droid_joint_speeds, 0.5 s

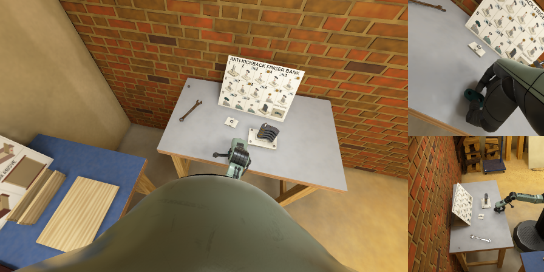R joints 20 -5 106 4 -62 -6, 532 -133 851, 4 -1 -100, 97 -26 4, 11, tips 22 35 129, 24 75 131, 8 54 77, -13 50 69. Torso joints 743. Base. Camera 100 3 1709, 53 3 -85, 5 -100 0

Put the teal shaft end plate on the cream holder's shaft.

[-0.30, 0.07, 0.03, -0.64, -0.19, 1.00, 1.00, -0.002, 0.004, -0.002, 0.000, -0.004, -0.002, 0.000, 0.000, 0.000, 0.000, 0.001, -0.002, 0.000, 0.000, 0.000, 0.000]
